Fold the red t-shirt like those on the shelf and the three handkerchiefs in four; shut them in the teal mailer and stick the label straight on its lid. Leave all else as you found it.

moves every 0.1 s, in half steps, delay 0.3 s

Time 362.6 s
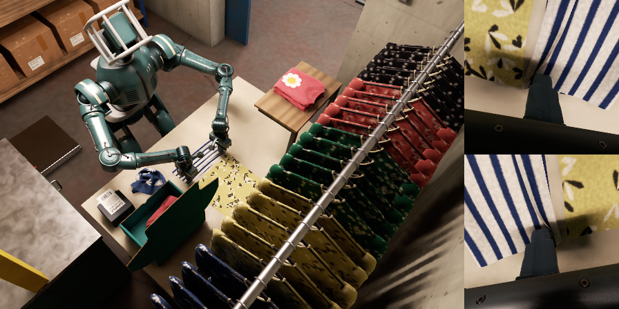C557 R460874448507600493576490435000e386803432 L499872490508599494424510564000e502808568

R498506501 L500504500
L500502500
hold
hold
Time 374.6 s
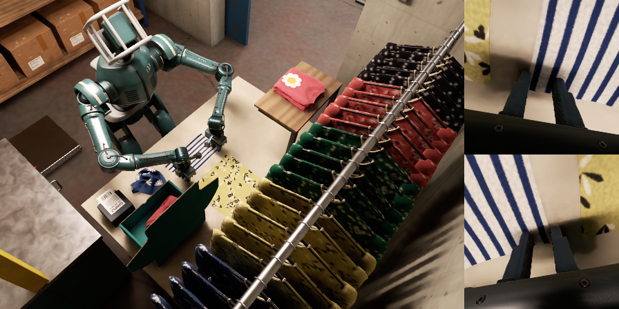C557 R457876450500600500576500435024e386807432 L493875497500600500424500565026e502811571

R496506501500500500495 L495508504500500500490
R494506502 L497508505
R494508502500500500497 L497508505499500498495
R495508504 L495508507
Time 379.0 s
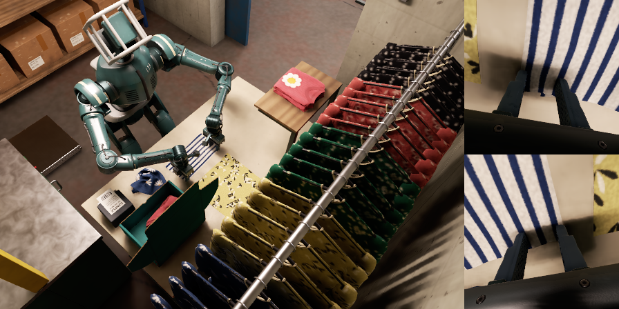C557 R454876453500600500576500435035e384807432 L490875499500600500424500565036e502812573

R494506502499500498495 L495508504500500500495
R493508504 L494508505
R493508504500500500495 L494508505500500500494
R491508505 L492508507
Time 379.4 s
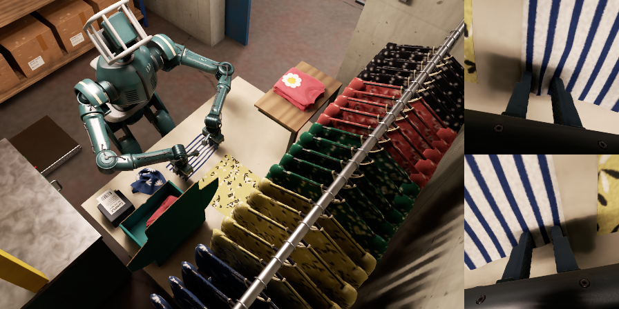C557 R453876454500600500576500435020e383807431 L489875500500600500424500565021e502812573

R494506505500500500495 L495508507500500500495
R492508507 L494508508
R493508504500502500495 L494508508501500502495
R493508504501502502495 L492508507501500502495
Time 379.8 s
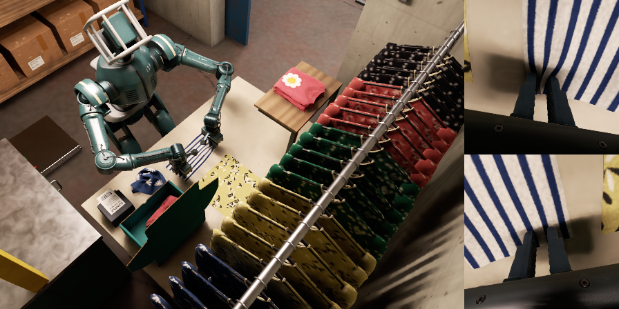C557 R452876455500600500576500435010e383807431 L488875501501600500424501565011e502812574

R494508502
R496506501
L498506504
R497508500
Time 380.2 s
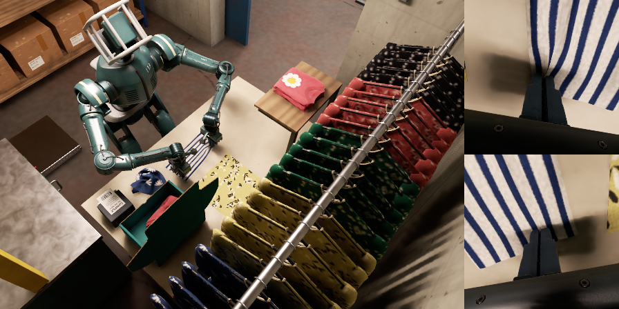C557 R451876456500600500576500435001e382808431 L487875501500600500424501565003e502812575

L500508503
hold
hold
hold
R497498500500498503500
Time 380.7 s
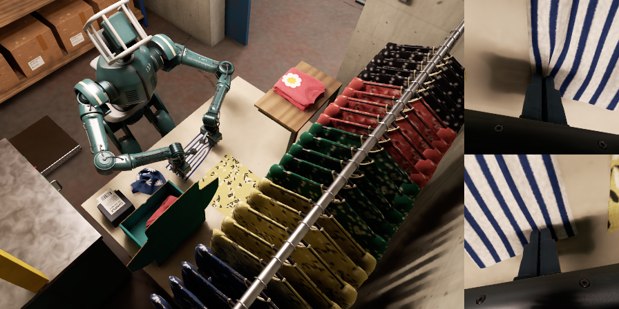C557 R451876456501600500576500435001e382808431 L487875502500600500424500565003e502812575

R499490498500498503517
R506486495503500503500
R509486492504500505533
R512492490
R512498490501500502500
R509506492501500502500
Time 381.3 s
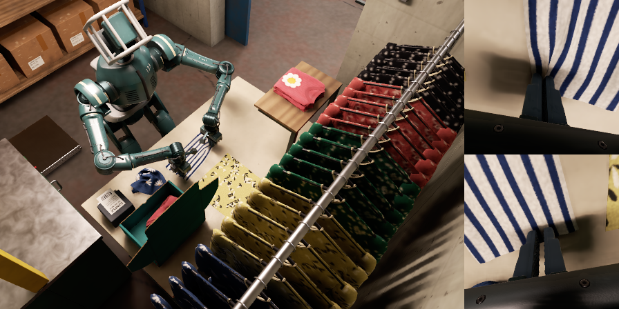C557 R451874455498600501576502435017e383806431 L487875502500600500424500565003e502812575

R506510498
hold
R502502499
hold
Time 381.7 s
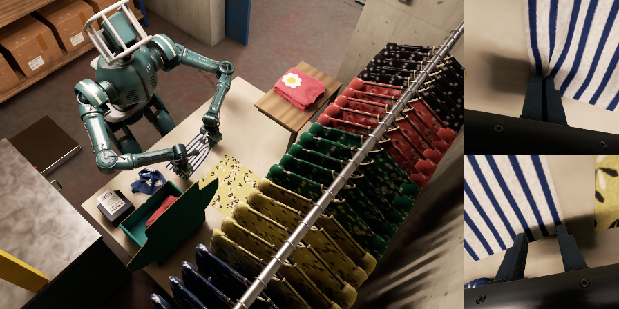C557 R454874453497600502576504435037e385807432 L487875502500600500424500565003e502812575

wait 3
R502500499
R503502497
R502506499
R500508500
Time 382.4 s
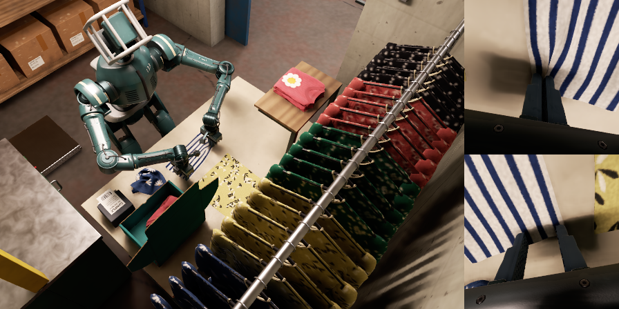C557 R454875453497600502576504436037e385807432 L487875502500600500424500565003e502812575

R500508500500502500500
R500508500
R500508500
R500508500
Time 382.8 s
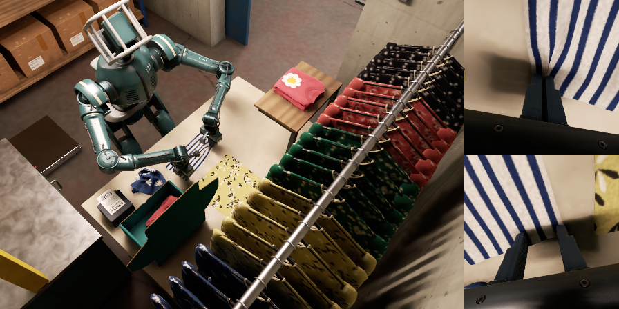C557 R454876453497600502576504435037e385808432 L487875502500600500424500565003e502812575

R500510500
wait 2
R498508501501500502494
R497508503
R494508505501500502495
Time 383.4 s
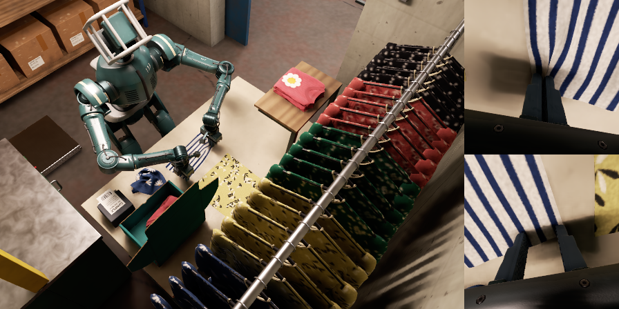C557 R454876453498600502576503435036e385808432 L487875502500600500424500565003e502812575

R492508507
R491508505501500502494
R491508505
R491510505501500502495
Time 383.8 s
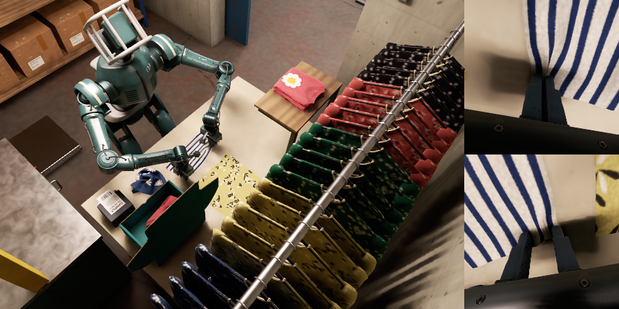C557 R454876453498600502576503435026e384808432 L487875502500600500424500565003e502812575

R492510507
R492508507498498501494
R490508506
R491510505501500502495
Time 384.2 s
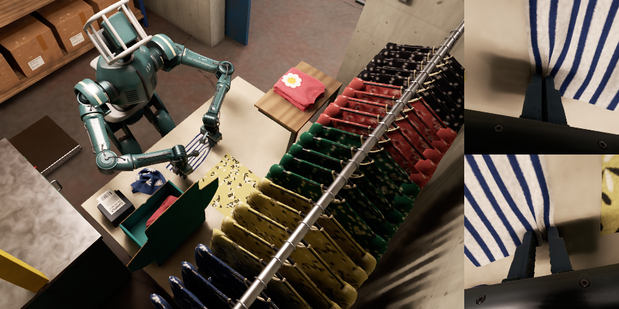C557 R453876454498600502576503435016e383808432 L487875502500600500424500565003e502812575

R491510505501502502495
R493508504
hold
R496510501
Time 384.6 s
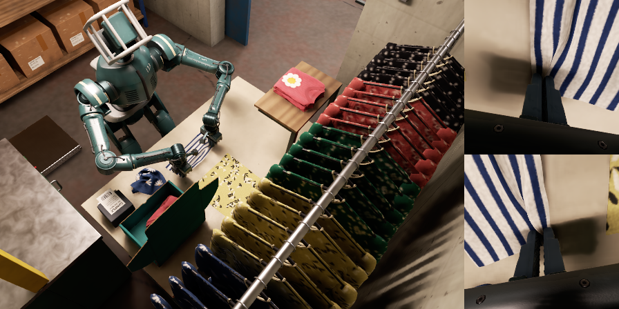C557 R451876456498600502576503435004e383808431 L487875502500600500424500565003e502812575

hold
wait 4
R494498500501498504500 L498496504
R491484502 L497484505
R491470505499498498500 L494472505
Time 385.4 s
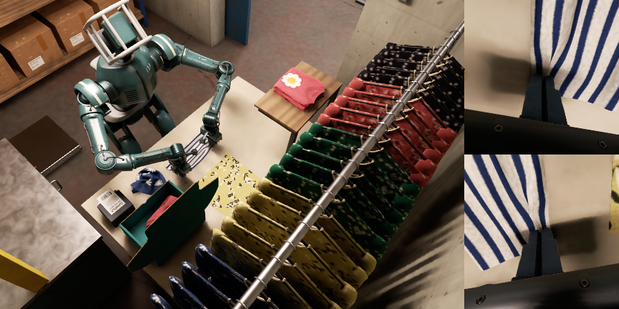C557 R451876456498600502576502435003e382808431 L487875502500600500424500565003e502812575

R489464509496500495500 L491464508
R486462512496500495500 L488462510
R485466513 L489466509
R490478506 L492480507
